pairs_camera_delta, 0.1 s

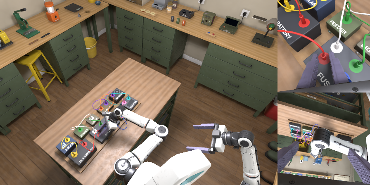R 290 241 1028, -73 13 68, -41 70 -58, 128. L -276 289 1372, -59 66 47, -36 -73 58, 28. Base. Camera 1325, 1 -63 -77

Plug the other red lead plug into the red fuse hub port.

R: position x=+0 y=+0 z=+0 | L: position x=+16 y=-25 z=-20 rotation rx=-0.8 ry=+0.5 rz=-0.4
